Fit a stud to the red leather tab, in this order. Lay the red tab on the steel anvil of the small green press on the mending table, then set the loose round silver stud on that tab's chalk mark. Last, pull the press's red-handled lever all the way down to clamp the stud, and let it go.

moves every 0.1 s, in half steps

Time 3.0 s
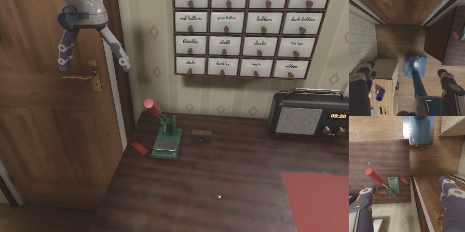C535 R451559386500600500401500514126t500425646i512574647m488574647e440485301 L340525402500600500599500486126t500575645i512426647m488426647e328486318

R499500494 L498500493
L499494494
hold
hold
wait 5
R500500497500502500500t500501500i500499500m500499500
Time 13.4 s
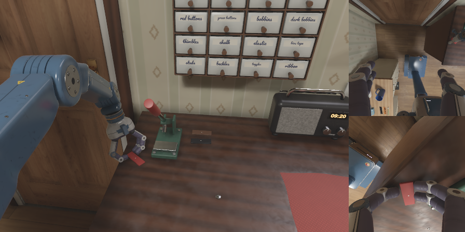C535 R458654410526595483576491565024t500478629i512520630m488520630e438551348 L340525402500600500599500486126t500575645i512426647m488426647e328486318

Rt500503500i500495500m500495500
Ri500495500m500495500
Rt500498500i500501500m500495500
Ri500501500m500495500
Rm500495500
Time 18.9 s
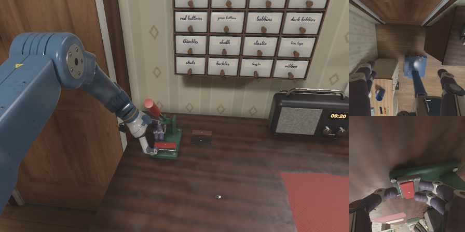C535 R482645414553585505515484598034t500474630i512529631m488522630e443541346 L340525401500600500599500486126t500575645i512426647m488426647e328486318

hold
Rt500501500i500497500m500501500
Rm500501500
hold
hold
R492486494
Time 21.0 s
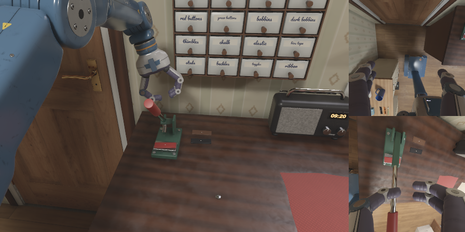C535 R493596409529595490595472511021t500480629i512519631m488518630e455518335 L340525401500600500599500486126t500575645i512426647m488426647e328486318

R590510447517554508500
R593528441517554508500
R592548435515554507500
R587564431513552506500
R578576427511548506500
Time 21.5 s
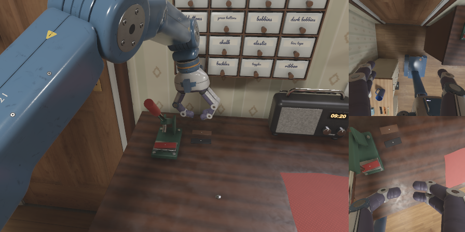C535 R515607396517598493591481463022t500480629i512519631m488519631e474518325 L340525401500600500599500486126t500575645i512426647m488426647e328486318

R568586421511546506500
R553592417509544507500
R540592417507540508500
R530596417507538508500
R520598416505536509500
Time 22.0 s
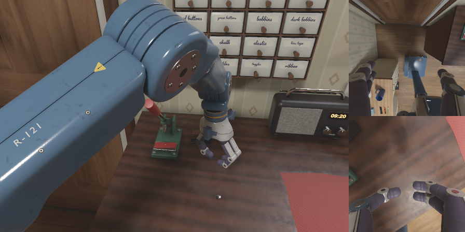C535 R526633377507600496573492432022t500480629i512519631m488519631e492526315 L340525401500600500599500486126t500575645i512426647m488426647e328486318

R508594422505532509500
R501584434505528509500
R497568449503520505500
R499544466502510501500
R499522479500504500500
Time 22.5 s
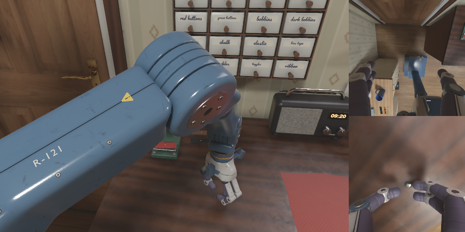C535 R526651366500600499561499420022t500480629i512519631m488519631e500535310 L340524401500600500599500486126t500575645i512426647m488426647e328486318

hold
hold
hold
hold
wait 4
R500500487501502498500
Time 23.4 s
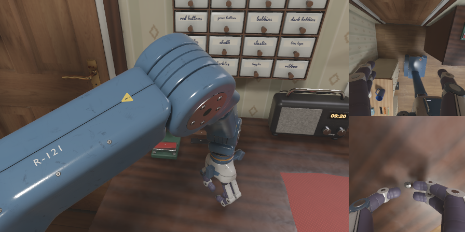C535 R526652366500600499560499420022t500480629i512519631m488519631e500536310 L340525402500600500599500486126t500575645i512426647m488426647e328486318

R501506486
R501508486
R500504487
R499500489
hold
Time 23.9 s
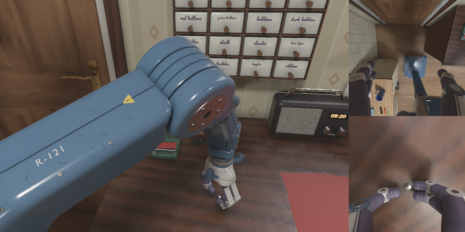C535 R526654366500600500560500420022t500480629i512519631m488519631e500537310 L340525402500600500599500486126t500575645i512426647m488426647e328486318

hold
R501494488
R501496488
R503500490
R503500490
R501498488
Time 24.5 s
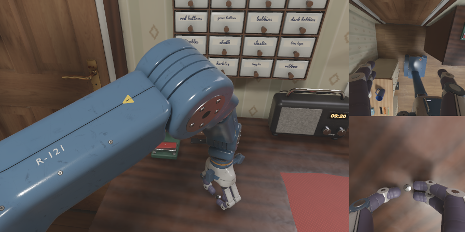C535 R526655366500600500560500420021t500480629i512519630m488519630e500537311 L340525401500600500599500486126t500575645i512426647m488426647e328486318

hold
Rt500505500i500495500m500495500
hold
hold
Rt500503500i500495500m500495500
Rt500503500i500495500m500495500
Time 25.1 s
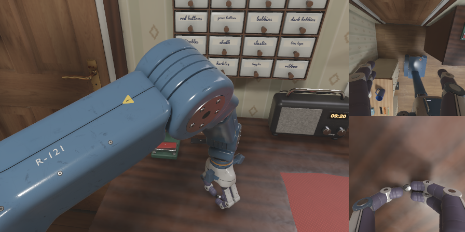C535 R526655366500600500560500420012t500485629i512514630m488514630e500537311 L340525401500600500599500486126t500575645i512426647m488426647e328486318

R501498488
Rt500503500i500495500m500495500
R501496488t500498500i500501500m500496500
Rm500496501
Rm500495500
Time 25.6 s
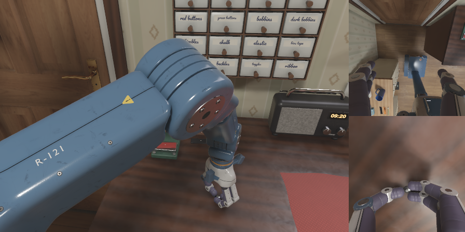C535 R526655366500600500560500420005t500487629i512510630m488508630e500537311 L340525401500600500599500486126t500575645i512426647m488426647e328486318

Rt500502500i500498500m500500499
Rt500505499i500496499m500500499
hold
Ri500496499m500499500
hold
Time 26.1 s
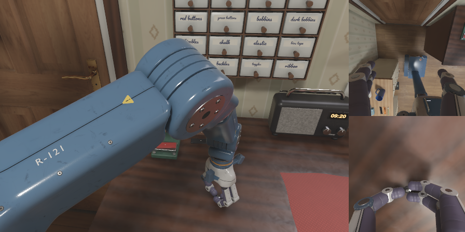C535 R526655366500600500560500420004t500488629i512510630m488506629e500537311 L340525401500600500599500486126t500575645i512426647m488426647e328486318

hold
R501492488t500503498
R501488488
R500482490
R500478490
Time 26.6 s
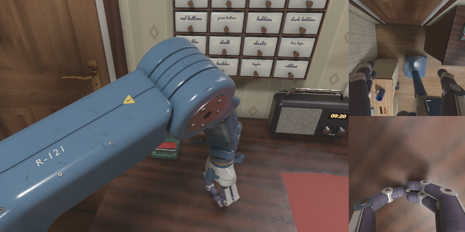C535 R526654366500600500560500420003t500488629i512510631m488506630e500537310 L340525402500600500599500486126t500575645i512426647m488426647e328486318

R500476487
R500476487
R500482487
R501490488
hold
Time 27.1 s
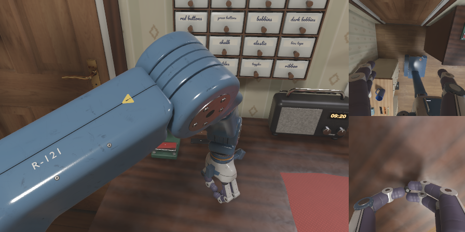C535 R526650366500600500560500420003t500488629i512510631m488506630e501535308 L340525401500600500599500486126t500575645i512426647m488426647e328486318

hold
R494478495499510502500
R486464502498522506500
R474464517497536510500i500495497
R463478527497546513500
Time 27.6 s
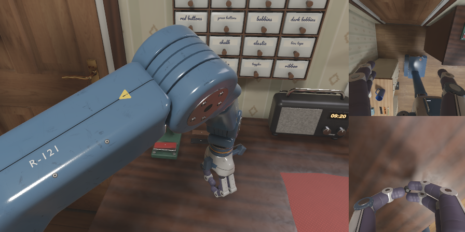C535 R524646369496600499549501413003t500488629i512510631m488505630e499533309 L340524401500600500599500486126t500575645i512426647m488426647e328486318

R455484541499552517500
R454486548501552518500
R450484557500554520500
R448484563501554521500
R442488567500552523500
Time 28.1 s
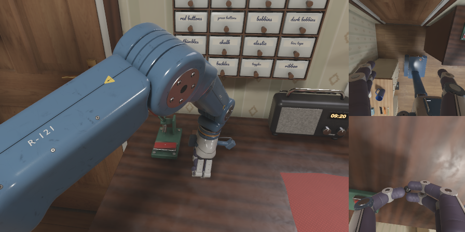C535 R511643384480598504504505400003t500488629i512510631m488505630e491535321 L340525402500600500599500486126t500575645i512426647m488426647e328486318

R441494568500552526500
R444498565500552526500
R451498558502550527500
R459494552503550528500
R461492546502548530500
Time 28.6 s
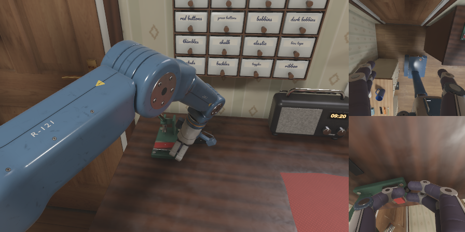C535 R497642403463591517460501408003t500488629i512510631m488505630e484543330 L340525402500600500599500486126t500575645i512426647m488426647e328486318

R463494540503542528500t500503499i500494496m500501500
R462498536501536524500
R466500524502524514500
R470502512501512508500
R481502498
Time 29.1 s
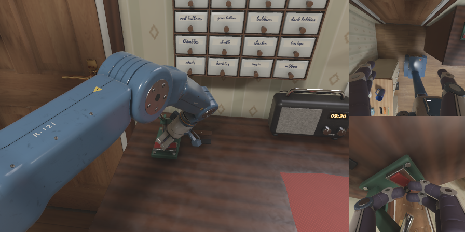C535 R488642414454584529439493421003t500488629i512510631m488505629e481548333 L340525402500600500599500486126t500575645i512426647m488426647e328486318

hold
R497500485500502500500
hold
hold
hold
Rt500503498m500502501
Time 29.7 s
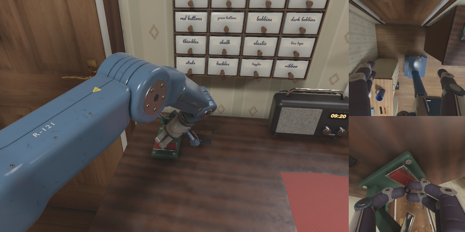C535 R487642415453583530438494422003t500488629i512510631m488505629e480548334 L340525402500600500599500486126t500575645i512426647m488426647e328486318

hold
R496502482
hold
hold
hold
R494506485
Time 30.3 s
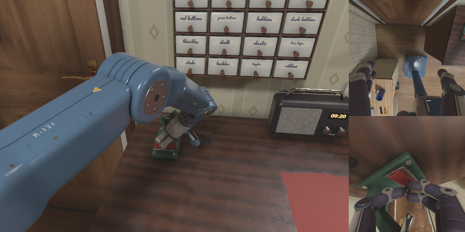C535 R488642415453583530438494422003t500488629i512510631m488506629e481548333 L340525402500600500599500486126t500575645i512426647m488426647e328486318

R491508485
R491510485
R492508484
hold
hold
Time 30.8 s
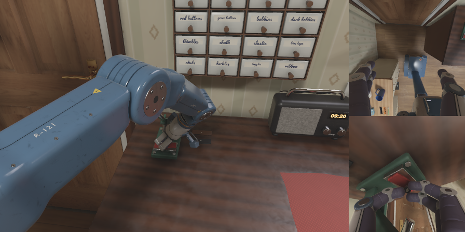C535 R487644415453583530438493422003t500488629i512510631m488506629e480549334 L340525402500600500599500486126t500575645i512426647m488426647e328486318

hold
Rt500502499i500497498m500501501
Rt500499500i500499500m500501500
Rt500498500i500502500m500502500
Rt500495500i500505500m500505500
Rt500494500i500507500m500510501
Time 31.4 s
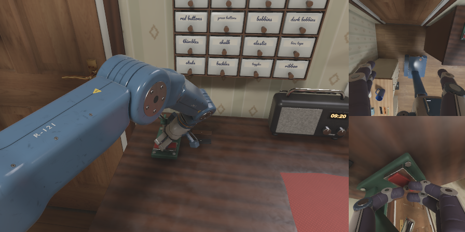C535 R487644415453583530438494422006t500486629i512511631m488507629e480549334 L340525402500600500599500486126t500575645i512426647m488426647e328486318

Rt500496500
Ri500503500
Rm500503501
hold
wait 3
R492498484500498503500t500489501i500512500m500512500
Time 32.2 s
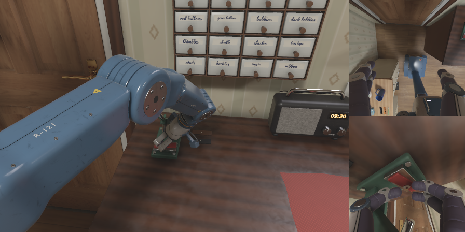C535 R487644415453583530438494422017t500482629i512517631m488516631e480549334 L340525402500600500599500486126t500575645i512426647m488426647e328486318

R490496484506494505500t500488501m500513500
R485496480514490508500m500511500
R482498478519484512500
R479500478522482515500
R476502479520482516500t500500499
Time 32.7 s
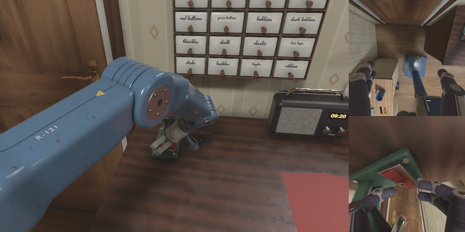C535 R484643414445577534446499416041t500470630i512528631m488528631e482550333 L340525401500600500599500486126t500575645i512426647m488426647e328486318

R476506479517484514500
R479506481513488510500
R485506483508494506500
R491506485
R496504486500500500500
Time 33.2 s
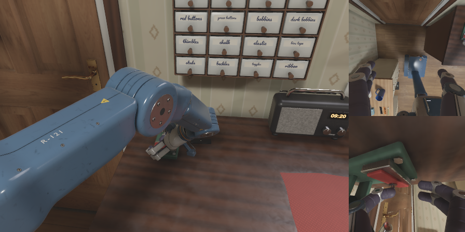C535 R479645412435567536456505411041t500470629i512528631m488528631e483554333 L340525402500600500599500486126t500575645i512426647m488426647e328486318

hold
hold
R499498489
R498500486
R501500486
R504498485
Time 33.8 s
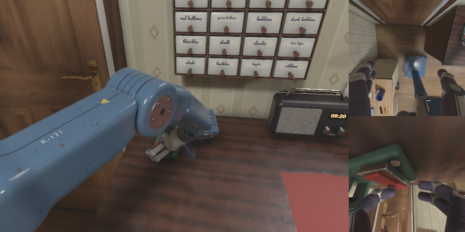C535 R479645411435567536456505410041t500470629i512528631m488528631e483554332 L340525401500600500599500486126t500575645i512426647m488426647e328486318

R507498485
R507498485
R506498487
R503498487t500500501
R501498488
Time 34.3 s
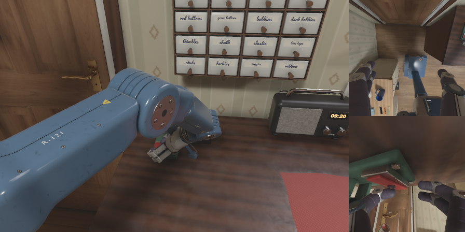C535 R481645410435567536456505410041t500470629i512528631m488528631e484554332 L340525401500600500599500486126t500575645i512426647m488426647e328486318

hold
hold
R500496490
R499490492
R499486492
R498484493
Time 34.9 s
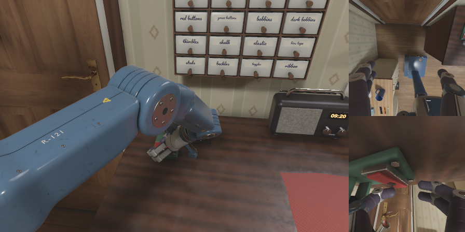C535 R480644410435567536456505410041t500470630i512528631m488528631e484553332 L340525402500600500599500486126t500575645i512426647m488426647e328486318

R498488493
hold
R501494493
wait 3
R505494497501506498500
R512492501500510497500
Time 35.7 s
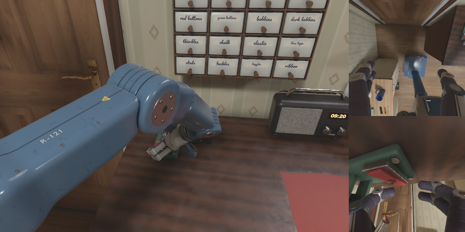C535 R480643410435567537455505411041t500470630i512528631m488528631e484552331 L340525402500600500599500486126t500575645i512426647m488426647e328486318

R521490509498516496500
R529488515498518496500
R530492516498518496500
R529496512497516498500
R518500504
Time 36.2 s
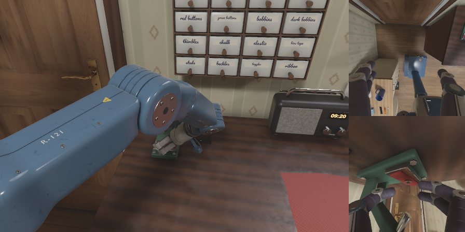C535 R487642415442569543444505417041t500470630i512528631m488528631e484553331 L340525401500600500599500486126t500575645i512426647m488426647e328486318

R508500496
hold
R499500489
hold
hold
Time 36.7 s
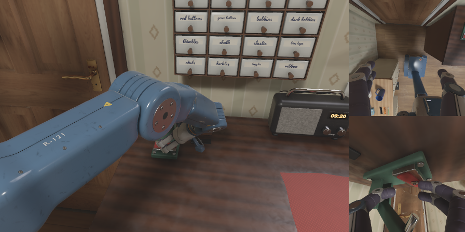C535 R489643417443569544443505418041t500470630i512528631m488528631e484555332 L340525401500600500599500486126t500575645i512426647m488426647e328486318

hold
hold
R493500487
R491500488
R491500488
R491500488
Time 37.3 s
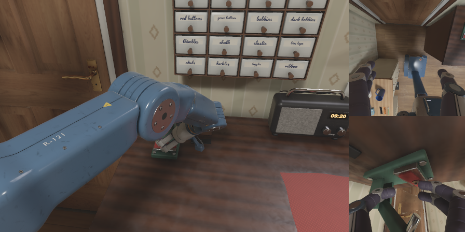C535 R489642419443569544443505418041t500470630i512528631m488528631e484556332 L340525402500600500599500486126t500575645i512426647m488426647e328486318

R490502487
hold
hold
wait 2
R492502484496502502500
R494500482
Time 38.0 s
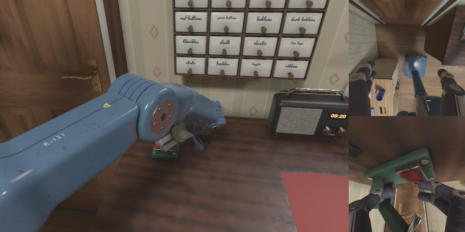C535 R489642419443569544442505418041t500470630i512528631m488528631e483556332 L340525401500600500599500486126t500575645i512426647m488426647e328486318

R501494473498498499500
R513488461499494494500
R520492455497484485500
R521500450496474476500t500496501i500506503m500506503
R517506452495466471500t500493505i500508505m500508505
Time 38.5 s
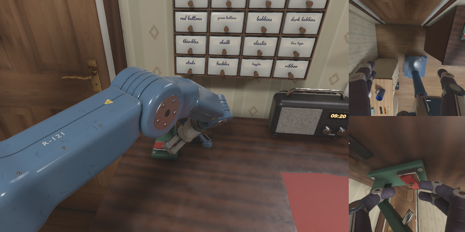C535 R494641413447577536456512411045t500469631i512531632m488531632e485553331 L340524401500600500599500486126t500575645i512426647m488426647e328486318

R512510456494464469500
R508510461494462469500
R510506462492460468500t500498501i500501501m500501501
R511498463492458468500
R509486466492456468500
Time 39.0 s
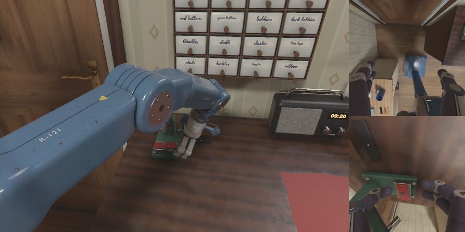C535 R500641410461590519490516402056t500463635i512536636m488536636e482552333 L340525402500600500599500486126t500575645i512426647m488426647e328486318

R506470469492454468500
R504454470494452469500
R497434472494450472500
R491418470491448475500
R484406462490448480500
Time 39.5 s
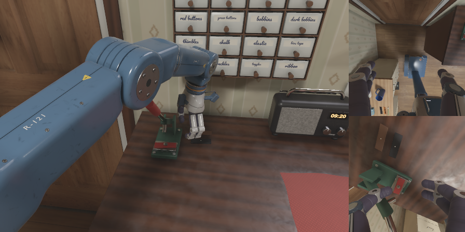C535 R505622410485599504542510410056t500463635i512536636m488536636e477542334 L340525402500600500599500486126t500575645i512426647m488426647e328486318

R480398454491446483500
R473400443488446486500
R470404435486446489500
R460404431487446494500
R450406428487444500500
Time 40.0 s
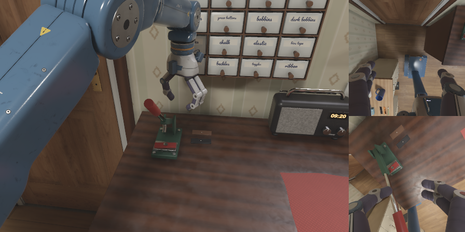C535 R500593401498600496580499440056t500463635i512536636m488536636e473517326 L340525402500600500599500486126t500575645i512426647m488426647e328486318

R439410422490446503500
R436414419492448504500
R434414415495448506500
R438426418495452506500
R455482434496468505500
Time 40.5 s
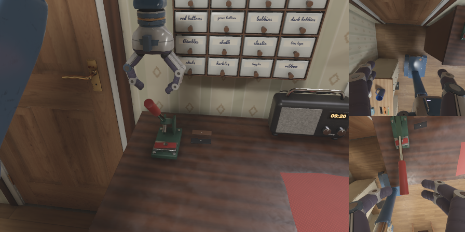C535 R485574384499600491598499478056t500463635i512536636m488536636e467495307 L340525401500600500599500486126t500575645i512426647m488426647e328486318

R475540457498484503500
R491576475498494503500
R501582486
R500580487
R498568486
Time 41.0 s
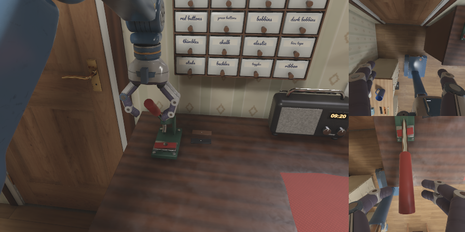C535 R482592378498599489599501486056t500463635i512536636m488536636e469496306 L340525402500600499599500486126t500575645i512426647m488426647e328486318

R498552486
R500536487
R502518491
hold
hold
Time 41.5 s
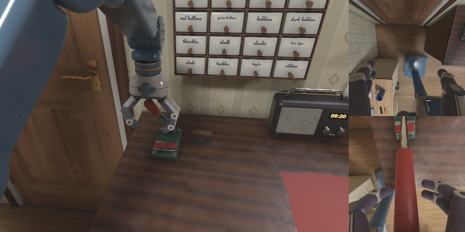C535 R482598377498599489599501486056t500463635i512536636m488536636e471499308 L340525402500600500599500486126t500575645i512426647m488426647e328486318

hold
hold
R501498493
R502504491
R501514488
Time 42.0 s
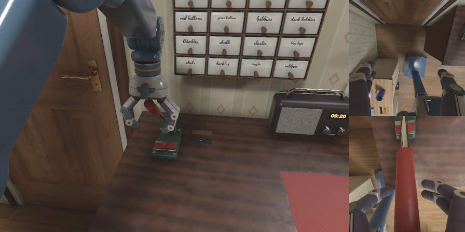C535 R482599376498599490599501486056t500463635i512536636m488536636e471499308 L340525401500600500599500486126t500575645i512426647m488426647e328486318

R500524480503500500500
R498530470
R498544458506502499500
R498560450506502499500
R497574442507500498500
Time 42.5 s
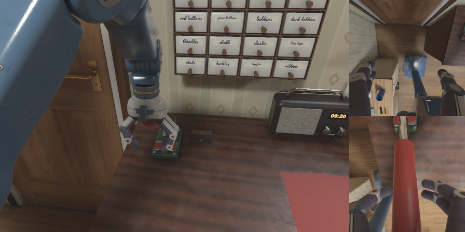C535 R481610369498600494599501486056t500463635i512536636m488536636e477500304 L340525401500600500599500486126t500575645i512426647m488426647e328486318

R499582440507500498500
R497590442507502498500
R499594446507502498500
R499590453507500498500
R501582460506500499500
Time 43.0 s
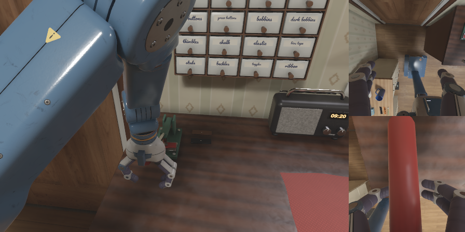C535 R479629360500600499599500486056t500463635i512536636m488536636e488509303 L340525401500600500599500486126t500575645i512426647m488426647e328486318

R500570467506500499500
R501558473
R501546476503500500500
R501540476
R503534480503500500500
